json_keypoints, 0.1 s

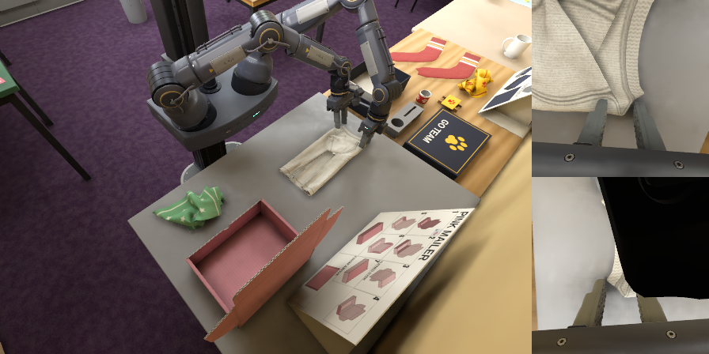R 421 300 17, 38 -8 -92, 0 -100 9, 32. L 546 290 15, 6 -9 -99, 0 100 -9, 29. Base. Camera 784 -478 832, -39 39 -83, 69 73 2
{"right": {"points": [375.1, 309.7, 128.0, 420.8, 325.8, 15.1, 420.6, 273.6, 19.8]}, "left": {"points": [539.0, 300.4, 134.1, 546.0, 314.2, 12.6, 545.7, 265.4, 16.9]}, "base": [0.0, 0.0, 0.000]}

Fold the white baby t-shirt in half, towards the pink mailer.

{"right": {"points": [375.3, 308.2, 127.2, 420.6, 323.2, 14.4, 420.5, 273.9, 18.6]}, "left": {"points": [539.1, 299.1, 132.1, 545.9, 310.8, 10.8, 545.6, 266.2, 14.7]}, "base": [-0.1, 0.0, 0.000]}
